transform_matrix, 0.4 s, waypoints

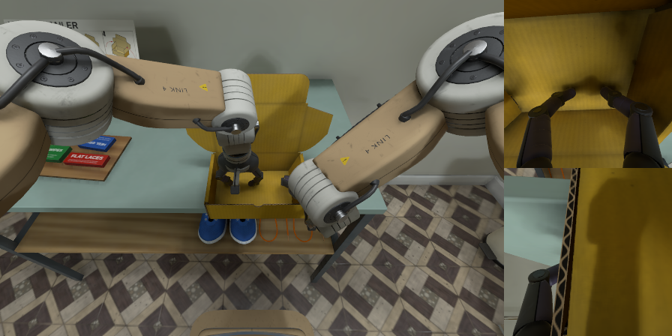R 464 -125 38, 77 1 -64, -1 100 1, 15, tips 0 -17 143, 0 15 145. L 463 30 19, 18 -1 -98, 1 100 -1, 38, tips 0 27 146, 0 -27 147. Base. Head 0 50. Camera 100 1 516, 64 0 -77, 0 -100 0
right matrix: -0.637 -0.006 0.771 0.464 0.003 1.000 0.011 -0.125 -0.771 0.009 -0.637 0.038; gripper: 0.015; thumb: 0.000 -0.017 0.143; index: 0.000 0.015 0.145
left matrix: -0.983 0.009 0.183 0.463 0.008 1.000 -0.007 0.030 -0.183 -0.006 -0.983 0.019; gripper: 0.038; thumb: 0.000 0.027 0.146; index: 0.000 -0.027 0.147
base: 0.000 0.000 0.000
head: -0.002 0.873

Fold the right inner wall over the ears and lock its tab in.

right matrix: -0.646 0.001 0.763 0.464 0.108 0.990 0.090 -0.129 -0.755 0.141 -0.640 0.036; gripper: 0.000; thumb: 0.000 0.006 0.131; index: 0.000 -0.023 0.121
left matrix: -0.984 0.010 0.179 0.462 0.009 1.000 -0.007 0.030 -0.179 -0.006 -0.984 0.011; gripper: 0.053; thumb: 0.000 0.033 0.148; index: 0.000 -0.037 0.150
